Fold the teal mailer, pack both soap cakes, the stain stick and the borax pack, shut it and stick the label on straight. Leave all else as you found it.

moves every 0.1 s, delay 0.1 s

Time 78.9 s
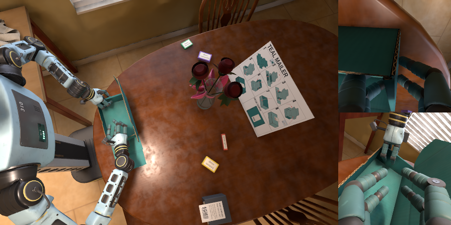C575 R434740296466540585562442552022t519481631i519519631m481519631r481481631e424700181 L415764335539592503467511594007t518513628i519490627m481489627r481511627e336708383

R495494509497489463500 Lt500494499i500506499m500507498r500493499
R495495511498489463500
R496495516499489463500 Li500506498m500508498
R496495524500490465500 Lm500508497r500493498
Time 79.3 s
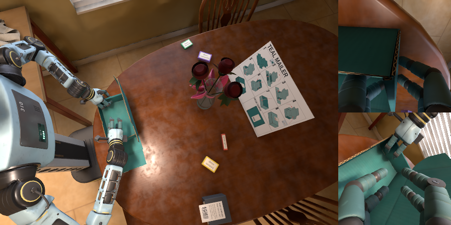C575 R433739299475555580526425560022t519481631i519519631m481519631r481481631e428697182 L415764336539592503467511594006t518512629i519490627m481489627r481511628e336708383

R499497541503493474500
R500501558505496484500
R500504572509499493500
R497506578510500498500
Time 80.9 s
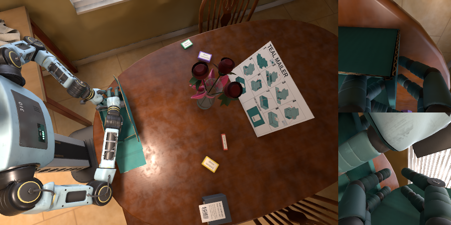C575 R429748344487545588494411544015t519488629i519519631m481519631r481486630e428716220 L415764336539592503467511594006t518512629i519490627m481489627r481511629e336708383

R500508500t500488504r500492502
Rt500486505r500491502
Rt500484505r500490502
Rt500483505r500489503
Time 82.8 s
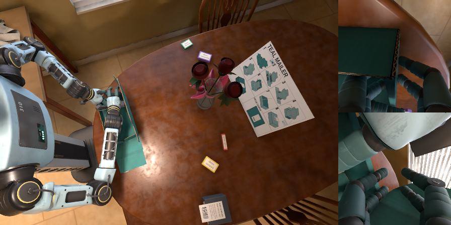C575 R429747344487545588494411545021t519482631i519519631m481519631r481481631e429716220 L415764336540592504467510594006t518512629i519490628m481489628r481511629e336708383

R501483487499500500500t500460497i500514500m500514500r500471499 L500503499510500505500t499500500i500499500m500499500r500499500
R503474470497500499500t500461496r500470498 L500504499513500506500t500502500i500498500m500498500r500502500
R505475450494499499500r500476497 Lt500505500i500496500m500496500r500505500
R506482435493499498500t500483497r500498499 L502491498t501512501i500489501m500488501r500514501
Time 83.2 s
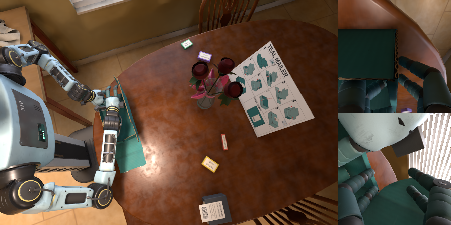C575 R430742339488548587494412547065t518451630i519531631m481531631r481456631e429716217 L415765336536592513467500594009t518513629i519487628m481487628r481512629e338712380

R505486429492499499500t500514502r500511501 L505471498500500501500t500517501i500479502m500483502r500520501
R504491427491500499500t500523503r500515501 L511452494496499503500t500515501i500483502m500484502r500517501
R503495427491500499500t500521503 L518442486494499509500t500510501m500489502
R503498426491499499500t500512501r500506500 L523454475492499517500i500495501r500505501
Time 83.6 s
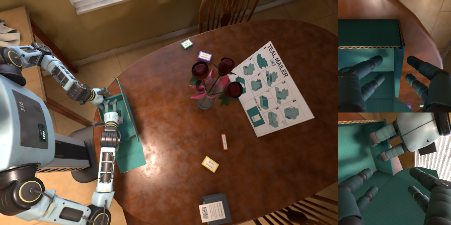C575 R432737316488556582493417555058t518459631i519533631m481533631r481462631e430708197 L417755335533593513467499594043t518530630i519471630m481472630r481530630e342713379

R503500426491499499500r500503500 L528479464490500524500m500497501
R505502426494497500500 L526511461491501526500e563512465
R511504427498495501500 L518538467492501521500e542505475
R517505428503494501500 L508551478495501513500t500501500m500499500
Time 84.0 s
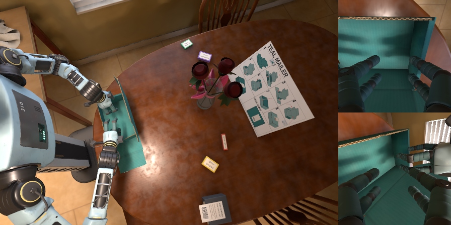C575 R434738292488562577491422562050t518467631i519533631m481533631r481466631e427692178 L426750324509600503467500594049t518532631i519467631m481468631r481533631e362720368

R522506429505493501500 L502551490497500506500
R524507430506493501500 L499541497
R525508430507493501500 L498530500
R526512432508493502500 L498522501
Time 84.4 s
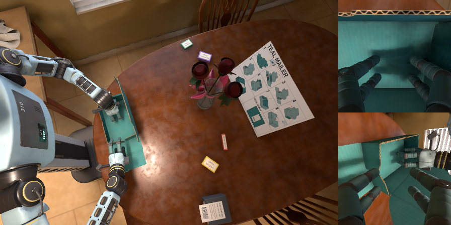C575 R440740268481559579488419557050t518467631i519533631m481533631r481466631e421673165 L427765319500600500467500594050t518533631i519467631m481467631r481533631e366721364

R526519433508493502500 L499518501
R523530441506494501500 L499514501
R518542453501495499500
R512542469498496499500
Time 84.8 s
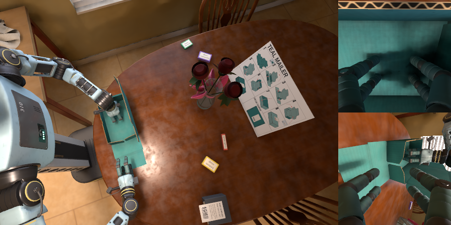C575 R448747247474552581485414550050t518467631i519533631m481533631r481466631e419669164 L427770319501600500467500594050t518533631i519468631m481468631r481534631e365721364

R507529484 Li500499501
Lt500499501m500499501
R501504499 Lm500498501
Li500498501
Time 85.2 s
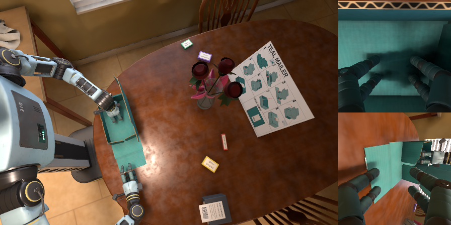C575 R451756241472553580483415551050t518467631i519533631m481533631r481466631e419676165 L427770319500600500467500594050t518533631i519468631m481468631r481534631e365721364

hold
R500500500501500500500t500494500i500506500m500506500r500495500 Lr500499501
R502500498510500503500t500482500i500518500m500518500r500483500 Lt501499501
R504500496521500507500r500483500
R507500494530500510500
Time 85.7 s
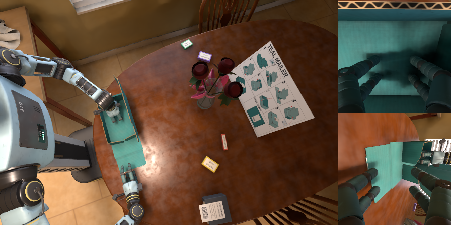C575 R451757240471552581483414549061t518461632i519538632m481538631r481462631e419677166 L427770319500600500467500594050t518533631i519467631m481467631r481533631e365721364

R507501493531500510500e498552523
R504504496523500507500e497543521 Lr500499500
R501508499e496531516
R499510502m500501500e497520511 Li500498501m500498500
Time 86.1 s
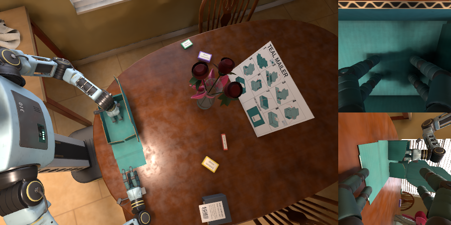C575 R453756238467520592493402519085t518449631i519550631m481550631r481450631e419692172 L427770319500600500467500594050t519533631i519467631m481467631r481533631e365721364

R499511503e497514508
hold
hold
hold
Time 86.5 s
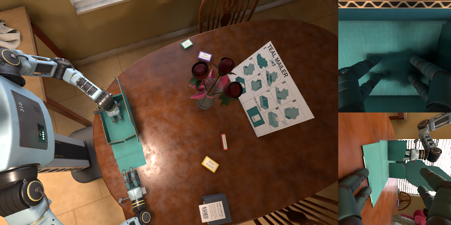C575 R453759239467516593494401515085t518450631i519551631m481551631r481450631e418697175 L427770319500600500467500594050t519533631i519467631m481467631r481533631e365721364

R500501501 Lt501500500m500498501
Rr500498500 Lt500500499
Rt500498499
R500501503t501497499 Lr500499500
R498501506r500497500
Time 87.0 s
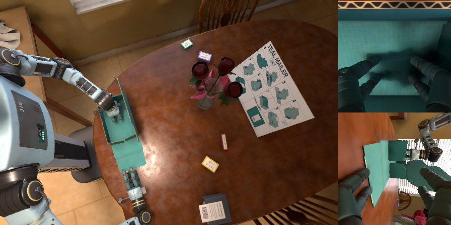C575 R453760239467516593494401515084t518451631i519551631m481551631r481451631e418697175 L427770319501600499467501594050t519533631i519467631m481467631r481533631e365721364

R497501509 Lt500500501m500497500
R497501511t500496500e495506501 Li500497501
R498500509501500501500r500496499e494508502
R498497506503500501500t500496500r500496499e494509503
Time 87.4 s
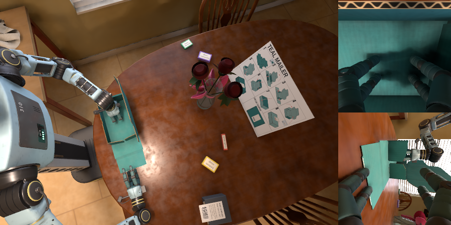C575 R452760240467517593494401516084t519450631i519551631m481551631r481450632e418697175 L427770319500600500467501594050t519533631i519468631m481467631r481533631e365721364

R499494505506500502500e495509505 L499509501
R499492503507500502500t499496500r500496499e495509505
R499490503508500502500t499499500r500501500e495508504
R499488503507501502500t499502500e495506502
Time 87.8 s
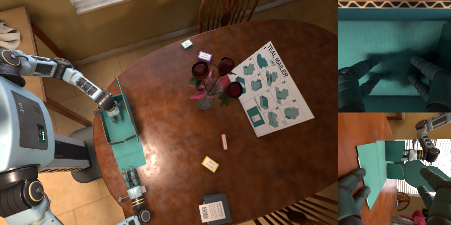C575 R452758240466513593496401512091t519444630i519551631m481551631r481447631e416699175 L427770319500600500467500594050t519533631i519468631m481467631r481534631e365721364

R499486504506501502500t499505501e494504500 Li500496501
R498484507505501502500t499507501e492503498
R497482510t500508502e490502497
R496479514t500508502e488502496
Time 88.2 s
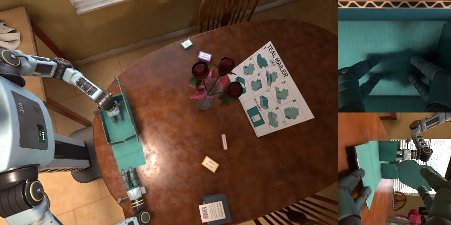C575 R452753240466508594497400508091t518444630i519551631m481551631r481448631e414700175 L427770319500600500467500594050t519533631i519468631m481467631r481534631e365721364

R494478518t500508502e487502496 Li500495501r500498501
R492478523e486503496 Lm500498501
R493482521e488504498 Lt499499501
R495489515t499498500
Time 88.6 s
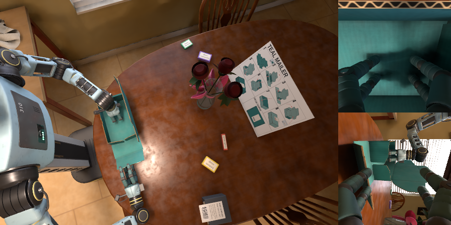C575 R451746244466508594498400507079t519455632i519551631m481551631r481448631e410699173 L427770319500600500467500594050t519533631i519467631m481466631r481533631e365721364

R499492505500500500500t499495500 Lm500499500r500498500
R503489494496500498500t500494500e495493493
R506493483495500498500t500494499e494496494
R508508472t500494499e496505502 Lm500501500
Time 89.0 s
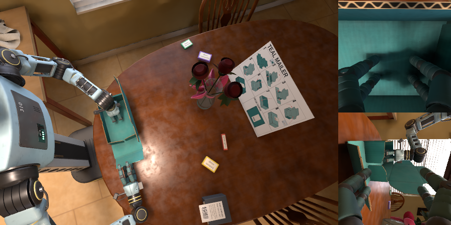C575 R450743245467510594497400509083t518452632i519551631m481551631r481447631e408698172 L427770320500600500467500594050t518532631i519467631m481466631r481532631e365721364

R507524469501500500500t500497499e501515512 Lt500501500r500499500
R504534473t501500500 Li500496500
R501531483503500501500t500501500
R500520492t500501500 Lm500501500r500499500
